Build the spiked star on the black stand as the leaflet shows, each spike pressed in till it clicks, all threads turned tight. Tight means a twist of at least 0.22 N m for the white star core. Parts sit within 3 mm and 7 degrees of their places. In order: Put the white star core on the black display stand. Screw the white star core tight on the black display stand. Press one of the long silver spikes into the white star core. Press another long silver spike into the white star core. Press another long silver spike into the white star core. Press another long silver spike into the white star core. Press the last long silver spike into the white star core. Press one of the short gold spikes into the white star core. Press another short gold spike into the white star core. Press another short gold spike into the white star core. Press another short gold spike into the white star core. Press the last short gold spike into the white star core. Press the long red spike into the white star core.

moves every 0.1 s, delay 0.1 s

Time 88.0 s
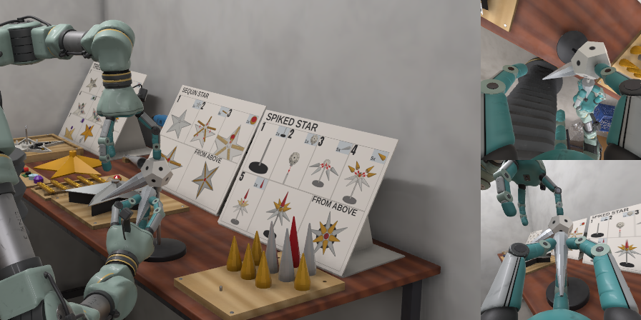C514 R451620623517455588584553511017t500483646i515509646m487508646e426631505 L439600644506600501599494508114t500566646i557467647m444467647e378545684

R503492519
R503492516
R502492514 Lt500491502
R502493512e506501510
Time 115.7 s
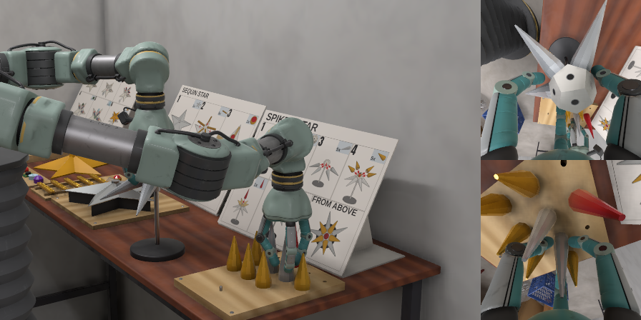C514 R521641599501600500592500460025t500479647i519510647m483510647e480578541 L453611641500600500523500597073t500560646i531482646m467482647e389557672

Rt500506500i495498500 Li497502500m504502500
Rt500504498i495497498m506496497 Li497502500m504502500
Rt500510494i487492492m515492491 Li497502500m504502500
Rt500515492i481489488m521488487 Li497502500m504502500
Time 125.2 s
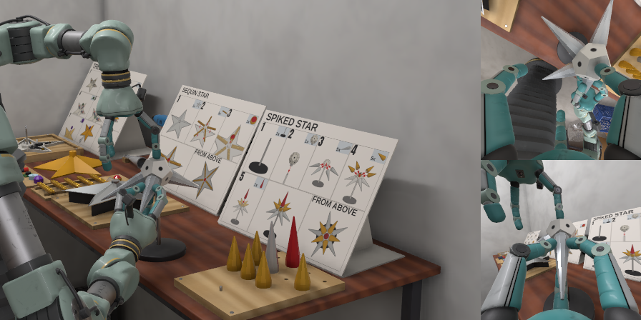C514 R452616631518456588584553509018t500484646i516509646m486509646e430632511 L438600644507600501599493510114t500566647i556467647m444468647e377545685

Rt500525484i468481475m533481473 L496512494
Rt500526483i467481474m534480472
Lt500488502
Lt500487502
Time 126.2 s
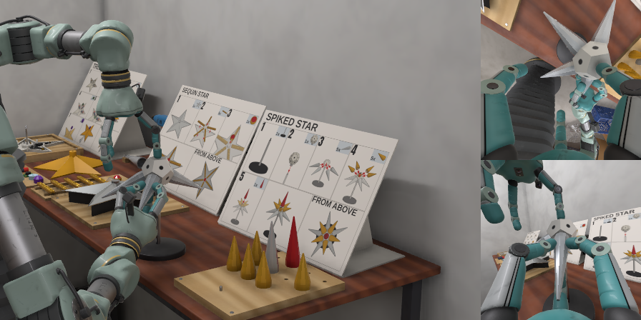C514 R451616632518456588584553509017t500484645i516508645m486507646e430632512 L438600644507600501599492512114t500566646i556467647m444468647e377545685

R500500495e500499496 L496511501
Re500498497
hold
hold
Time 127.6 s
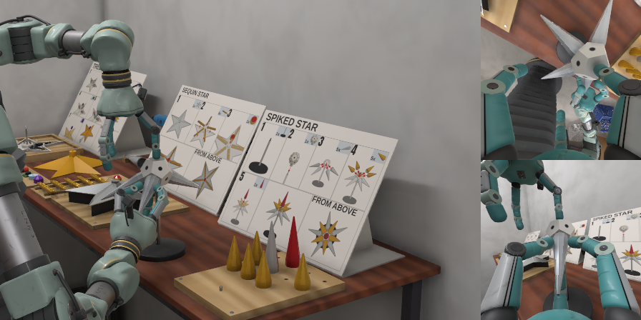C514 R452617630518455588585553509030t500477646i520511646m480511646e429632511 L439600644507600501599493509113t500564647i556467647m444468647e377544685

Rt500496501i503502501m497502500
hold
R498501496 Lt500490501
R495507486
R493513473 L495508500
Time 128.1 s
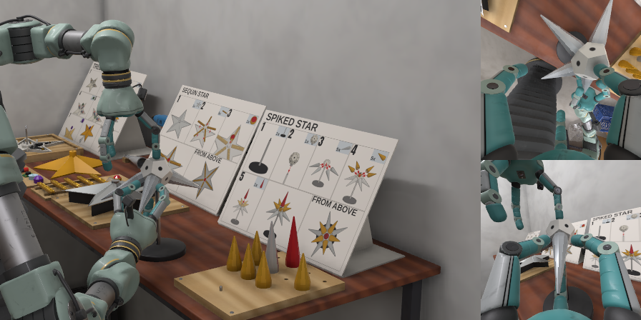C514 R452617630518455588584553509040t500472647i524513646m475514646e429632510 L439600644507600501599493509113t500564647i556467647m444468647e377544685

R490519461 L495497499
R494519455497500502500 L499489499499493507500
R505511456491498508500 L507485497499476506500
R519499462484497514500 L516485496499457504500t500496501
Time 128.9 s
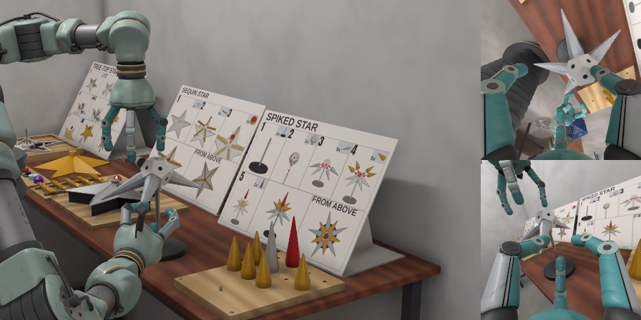C514 R459621609522481596572569498040t500472647i524513646m475514646e433616486 L445596643501600500579500561111t500561648i556467647m444468647e384543678

R537476488475499522500e512486495 L519506497500452500500
R540476486473501524500e527480501 L514516497500463500500
R544477487471504525500e548465506 L508526498500477500500
R545480489470507526500e559453512 L504533499
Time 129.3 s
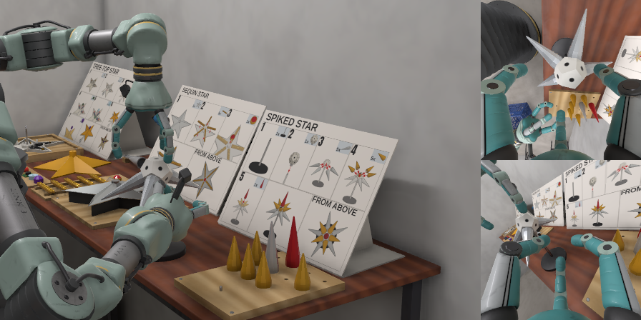C514 R473615605520515597553582477040t500472647i524513646m475514646e437610482 L452598642500600500531500595113t500564647i556467647m444468647e389547672

R541484493471508524500e562445517 L501531500500496499500
R537487496472509522500e557448523 L499526501
R533492498474510520500 L497517500
R530495501474511519500 L497509500
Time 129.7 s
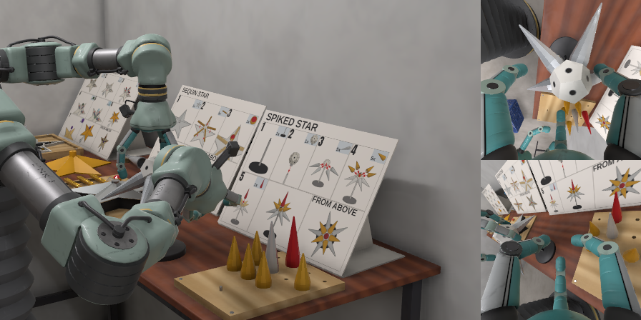C514 R487611603518551584527580446040t500472647i524513646m475514646e456593487 L454608641500600500522500598113t500564647i556467647m444468647e390555672

R528499504474512518500
R527501508472513518500
R528503511471514517500
R528504513469516517500
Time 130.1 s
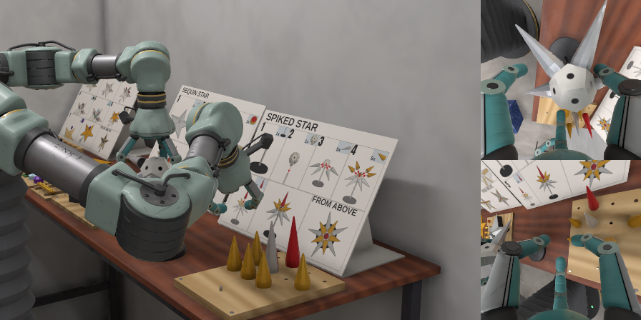C514 R498611603514577563502563422040t500472647i524513646m475514646e469585502 L454611641501600500522500598113t500564647i556467647m444468647e390557672

R529504514468517515500 L498499500
R528504514468518514500
R527505513468518512500
R523507511473516509500e512466570
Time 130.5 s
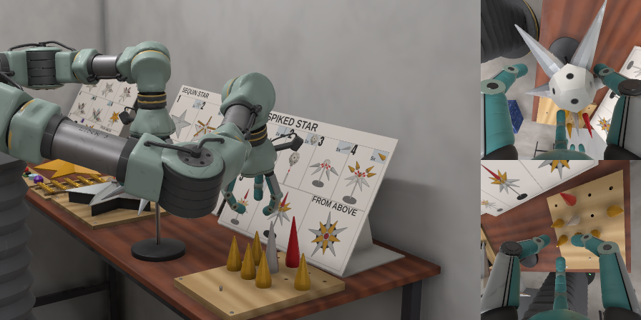C514 R508615607506595529478530407040t500472647i524513646m475514646e480577526 L454611641501600500522500598113t500564647i556467647m444468647e390557672

R517508508479512505500e507471557
R510506504487507502500
hold
hold
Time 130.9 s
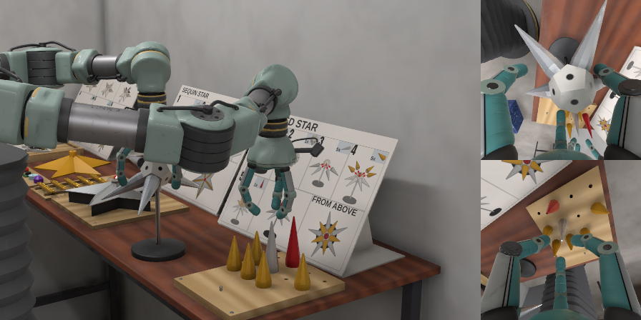C514 R514618609500600502462502408040t500472647i524513646m475514646e482567545 L454611642500600500522500598113t500564647i556467647m444468647e390557672

hold
hold
hold
hold
hold
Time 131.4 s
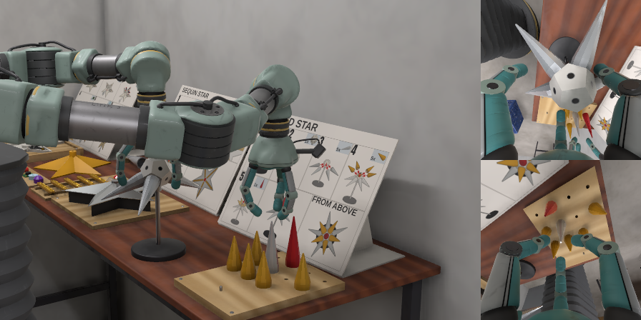C514 R515618609500600501461500408040t500472647i524513646m475514646e482567546 L454611641501600500522500598113t500564647i556467647m444468647e390557672

R497498500
hold
R497498500
hold
hold
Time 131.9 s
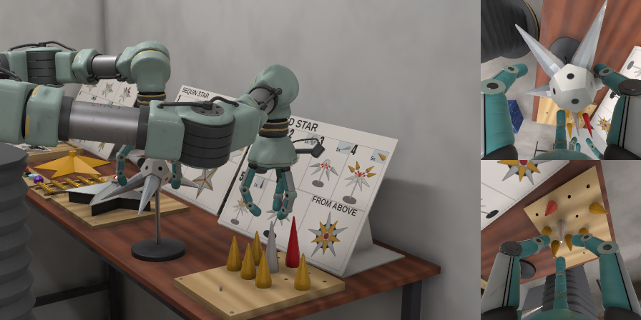C514 R514618609500600501461501408040t500472647i524513646m475514646e482567546 L454611641501600500522500598113t500564647i556467647m444468647e390557672

R498509500 Lt500493500i496503500m504502500
R498522500499501499500 L498499500
R498536499 Li496502500m504502500
R499543499 L498499500500500501500t500503500i496502500m504502500
R499543499 L498499500t500504500i496502500m504502500
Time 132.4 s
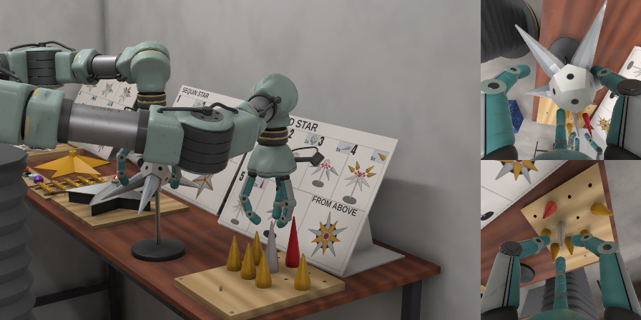C514 R514624609500600500461500408040t500472647i524513646m475514646e482570546 L454611641501600500522500598104t500559647i553470647m447470647e390557672

R499539500 Li496503500m504503500
R498530500 Li496503500m504503500
R498521500 Li496502500m504503500
R498511500 Li495502500m504502500
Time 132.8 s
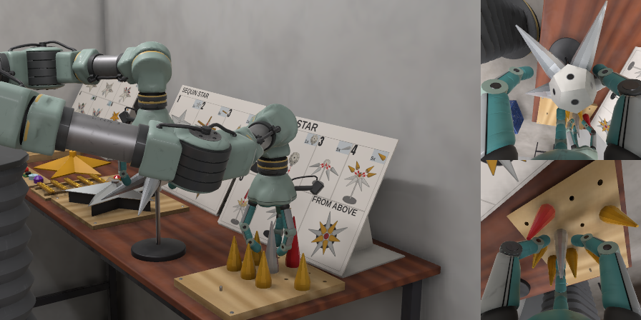C514 R515638609500600500460500408040t500472647i524513646m475514646e480577547 L454611641499600500522500598100t500563647i548473647m452473647e390557672

R498504500 Li495502500m504502500
Li496503500m504502500
Li496503500m504502500
Li496503500m504502500
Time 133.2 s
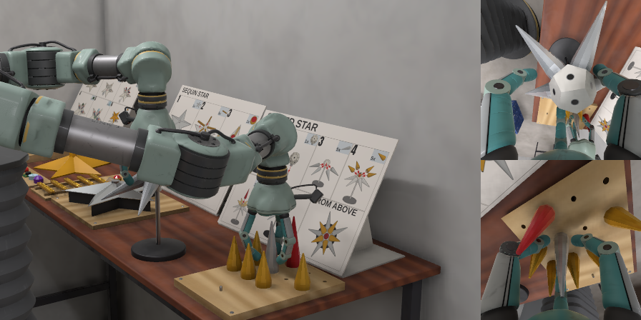C514 R514641609501600500460500408040t500472647i524513646m475514646e479579548 L454611641500600500522500598092t500563647i543475647m457475647e390557672

Li496502500m504502500
Li496502500m504502500
Li496502500m504503500
Rt500505500i496498500m503499500 Li496502500m504503500
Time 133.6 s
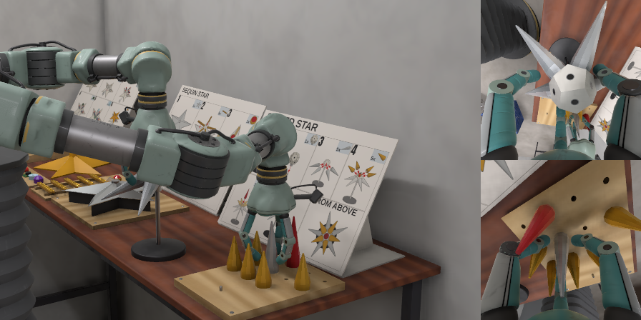C514 R514641609501600500460500408040t500472647i524513646m475514646e480579547 L454611641500600500522500598086t500563647i538478647m461477647e390557672

Rm504498500 Li496502500m504503500
Rt500506500i496498500 Li496502500m505502500
Rt500506500i496498500m504498500 Li496503500m505502500
Rt500505500i496498500m504498500 Li496503500m505502500
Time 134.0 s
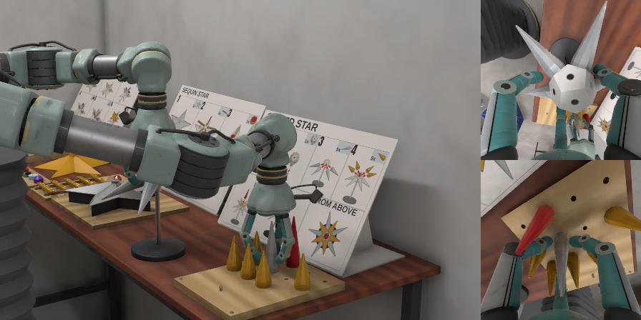C514 R514641609501600500460500408032t500477647i521512647m478512646e479579547 L454611641500600500522500598078t500563647i534480647m466481647e390557672

Rt500506500i496498500 Li495503500m505503500
Rt500506500i496498500m504498500 Li495502500m504503500
Rt500501500i499500500 Li495502500m504503500
Rt500502499i498499499m501500500 Li495502500m505503500
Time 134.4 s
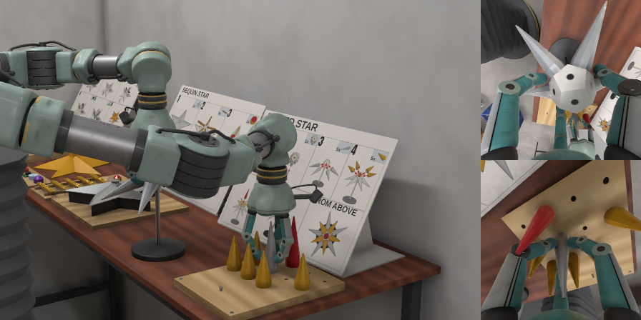C514 R514641609501600500460500408022t500483647i517510647m482510646e480579547 L454611641500600500522500598070t500563647i528484647m472484647e390557672

Rt500509496i490494495m508495496 Li496503500
Rt500515493i483490491m515491492 Li496503500m505503500
Li496503500m505503500
Li495503500m505503500
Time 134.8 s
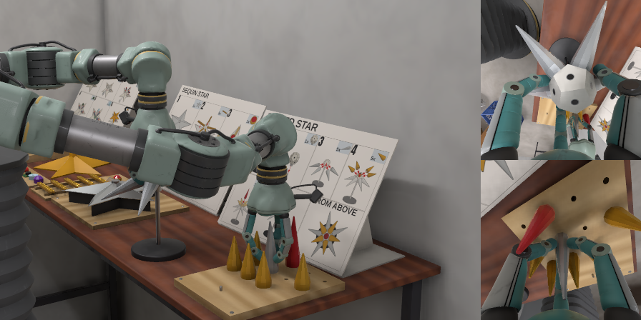C514 R514641609501600500460500408020t500485647i516510646m483510646e480579547 L454611641500600500522500598062t500563647i523487647m476487647e390557672

Lt500492500i497502499m503502499
Ri485491492 Lt500486499i490505495m509505495
R498493500m514491492 Lt500481499i483509491m517509491
R498485500 Lt500478499i478513488m522513488
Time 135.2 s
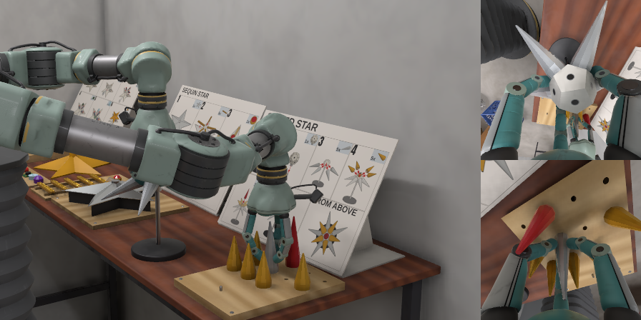C514 R514641609501600500460500408019t500485647i516510646m483510646e480579547 L454611642499600500522500598055t500558646i521487646m479487646e390557672

R498465499 Lt500480499m521513488
R498446499
R498430500e508464503
R498425500e507460505
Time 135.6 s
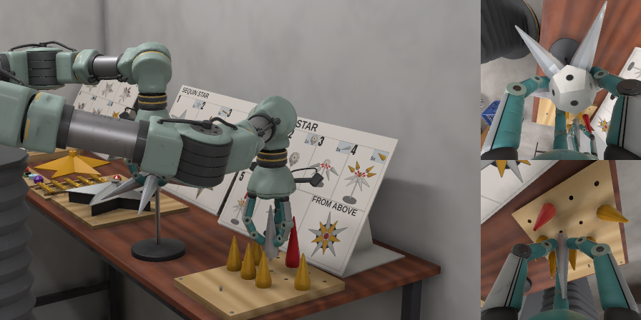C514 R514630609501600500460500408019t500485647i516510646m483510646e481574546 L454611642499600500522500598054t500557646i520487646m480487646e390557672

R498432500e505464507 L498497499
R498444500e503467506 L499495499
R498464499e502476506 L499494499
L498492499
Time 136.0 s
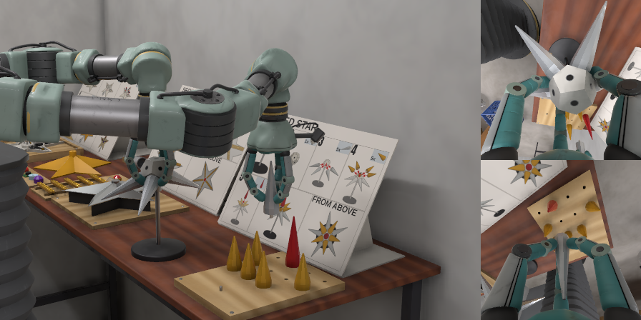C514 R514609610501600500460500408019t500485647i516510646m483510646e483562546 L454611642499600500522500598053t500557646i520487646m480487646e390557672

L498490499
L498488500500502499500
L497489500500511499500
L495491502501523499500
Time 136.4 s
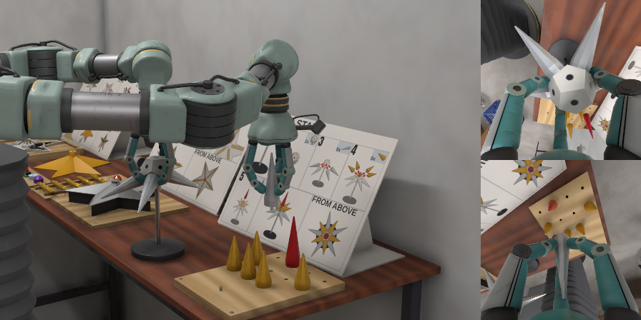C514 R515607609500600500460500408019t500485647i516510646m483510646e483558546 L454610641499600499523501597054t500557646i520487646m480487646e390557672

L493493502501535499500i480513489m520513489
L492494503501543500500
L492491503501548500500
L492491504501549500500
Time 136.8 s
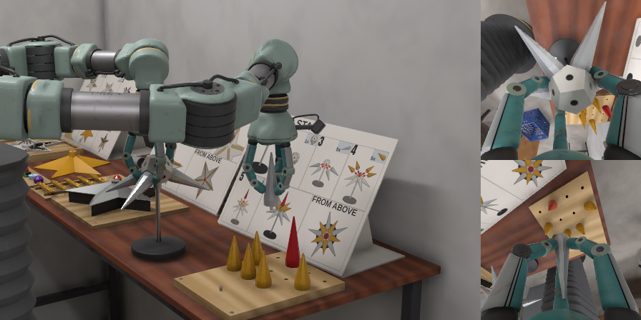C514 R514606609501600500460500408019t500485647i516510646m483510646e483558546 L452610642499600500558500581054t500556646i520487646m480487646e389554673

L494492505500550499500
L494494506500549499500
L496495506500545499500
L496496505501538499500
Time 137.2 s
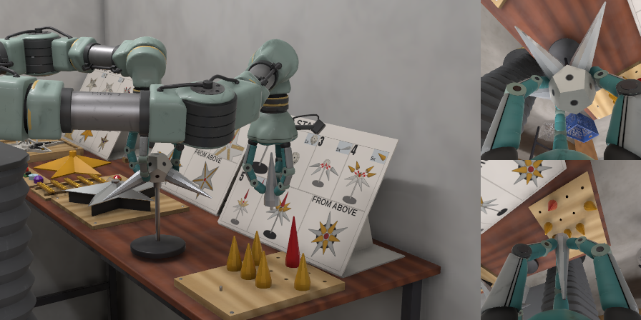C514 R514606609501600500460500408019t500485647i516510646m483510646e483558546 L451609644500600500593500537054t500556646i520487646m480487646e387549675

L497498503501525499500
L498501502
L498502500500504499500
L498501500
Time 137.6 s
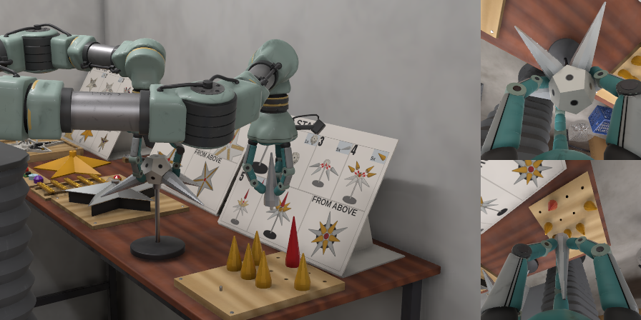C514 R514606609501600500460500408019t500485647i516510646m483510646e483558546 L450610645500600501600500509054t500556646i520487646m480487646e387548676

hold
hold
hold
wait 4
R489500499507496498500t500518491i479486487m521487487 L498500500500500500500t500491500i489507495m510507495
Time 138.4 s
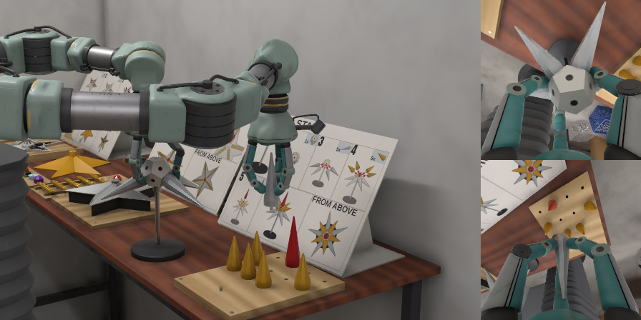C514 R514606609501600500460500408019t500485647i516510646m483510646e483558546 L450611645500600501600500509054t500556646i520487646m480487646e387549676

R479502499515491496500t500520489i476485484m524486484 Lt500499500i499500500m501500500
R469505499524486492500i476485483m524485483 Lt500502500i501499500m499499500
R464507499529483490500t500523486i472483480m527484480 L499499499t500503500i502499500m498499500
R461508500531482487500t500526484i469482477m530482478 Lt500504500i503499500m497499500
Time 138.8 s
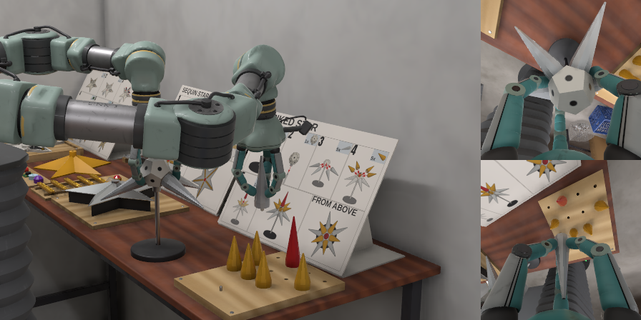C514 R508608610505598517471518406018t500485647i516508646m484510645e483564537 L450611645500600501600500509058t500558646i522485647m478485647e387549676

R459508500531483486500t500528482i466481473m532481474 L498498500t500507500i511495500m490495500
R458508501531483484500 L498489500t500513500i528486498m475487499
R458508501530484483500m531480475 L497478500t500517501i533483499m469484500e501491498
R458509501530485481500 L498465500t500509500i523488499
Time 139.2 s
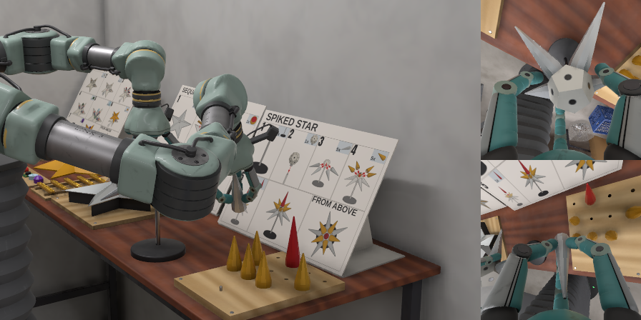C514 R496611611513584552495553415017t500486646i516508646m485510645e477577515 L451610645500600501600500509091t500569647i540476647m462477647e387548676

R459509501530486479500 L496460500t500503499
R459509502530487478500 L484464499t500497499m496498499
R458509502530488477500e462531462 L471474498t500496500
R456509503529489476500e454547470 L464490498t500495500
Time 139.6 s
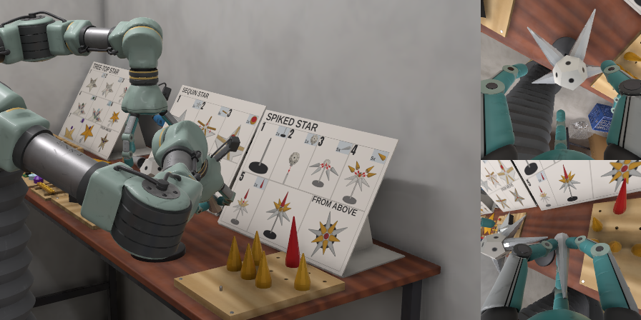C514 R483614612520558579522576439017t500486646i516508646m485510645e467585497 L448598645500600501600500509120t500574646i556467646m444468647e386541676

R456510503529491475500e440566478 L467502499t500494500
R457511503529493474500i465483473e425579487 L477510499t500494500
R460513502529496474500e416580496 L487513499t500495500
R461513501529498473500e416571504 L493514499
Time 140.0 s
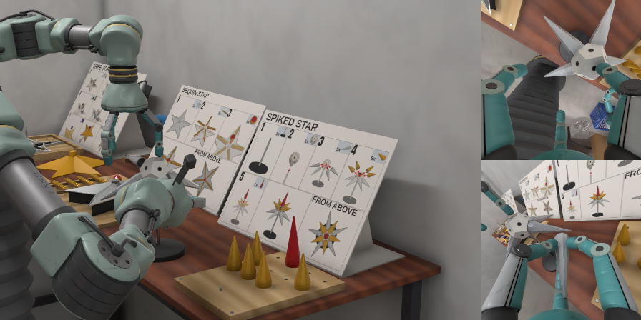C514 R469616613522522595549582470017t500486646i516508646m485510645e450603488 L439598644500600501600500509115t500567646i556467646m444468647e380541682

R462513502528500473500e426556511 L495515500
R461512503528502473500e441543516 L495515500
R462511506528504474500e459533522
R468509514526505477500e476529531 Lt500495502
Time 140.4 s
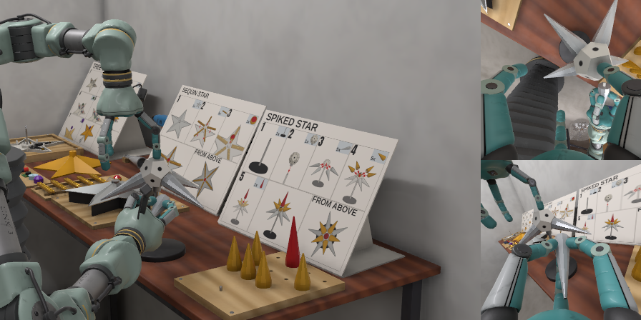C514 R456619614522484596573569495017t500486646i516508646m485510645e424623489 L438600644504600501599496509116t500569645i556467646m444468647e378544684

R476506521523505480500e491526539 Lt500494502
R487501527515503487500e504519539 Lt500493502
R495498527508502493500t500522487i470486479m525482481e511511531 Lt500493502
R501497519t500519489i473488483m522484485e512505519 Lt500493502
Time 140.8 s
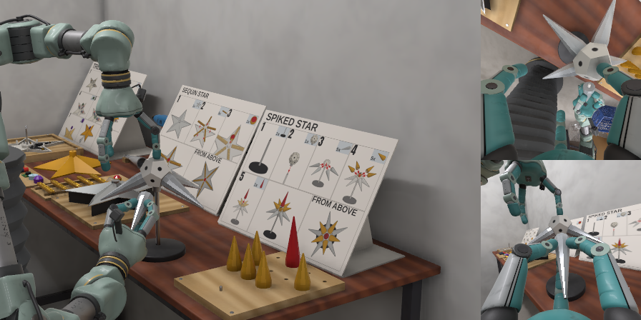C514 R449621620521457588585552506017t500486646i516508646m485510645e418632500 L438600644506600501599494509116t500568645i556467646m444468647e378544684

Re508502509 Lt500492502
Lt500492503
hold
Lt500491502
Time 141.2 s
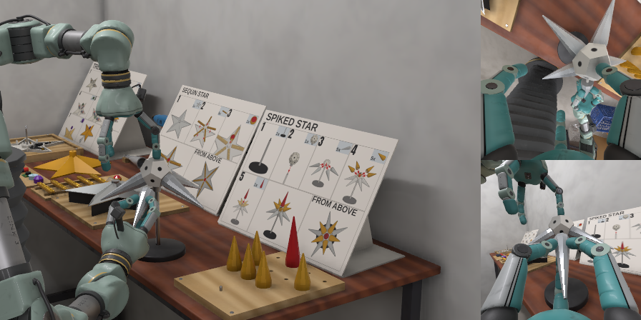C514 R449620623521455587586551506018t500486646i516509646m484509645e421634505 L438600644506600501599494509115t500567646i556467646m444468647e378544685

Lt500491502
hold
Lt500491502
R501499501
R501500501 Lt500490501
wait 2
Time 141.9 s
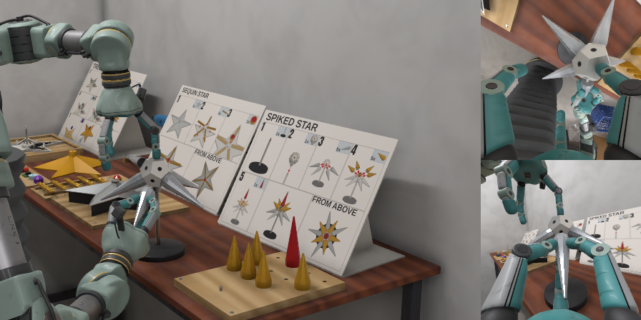C514 R449620623521455587586551506018t500486646i515509646m484509645e421633505 L438600644507600501599493509115t500566647i556467646m444468647e378544685

Lt500490502
Lt500490502
hold
R499497503 Lt500489502
R500493507501501500500e503501507
R500490512e504503512
R501490515e505503514
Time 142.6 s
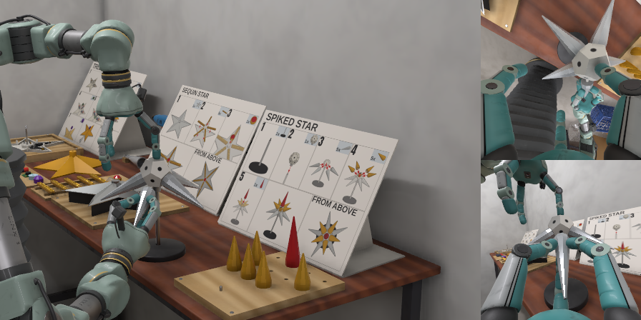C514 R449620624521455587586551506018t500486646i515509646m484509645e421634506 L438600644506600501599493509114t500566647i556467646m444468647e378544685

R502491516
R503492514 Lt500488501
R503492513
R502493511 L495512499
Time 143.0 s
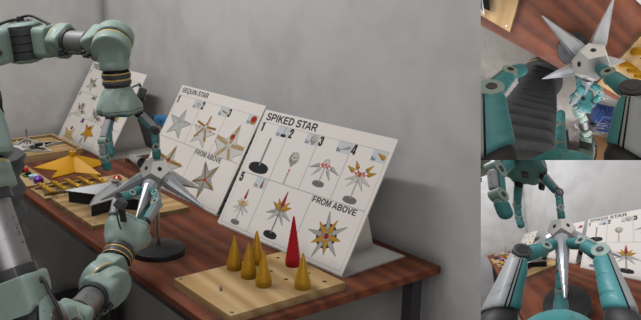C514 R450617629521454586586551506018t500486646i515509646m484509645e423635510 L438600644506600501599493509114t500566647i556467646m444468647e378544684

R502493511 L495512498
R502492512t500521488i471487481m525485483 L494511496
R502491513t500523487i468485478m528483480 L494511495
R502492512t500527483i468481475m531482477 Lt500488502
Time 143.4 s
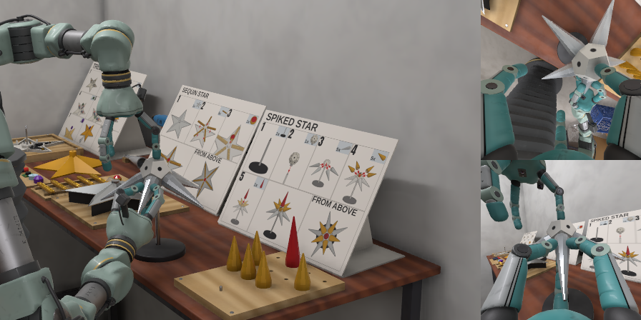C514 R451616631522455587586551505018t500486646i515509646m484509645e423635512 L438600644506600502599493510114t500566646i556467646m444468647e378544685

Rt500528482i467481474m532481476 Lt500487502
R503493509501500500500 Lt500486502
Lt500485502
Lt500484502
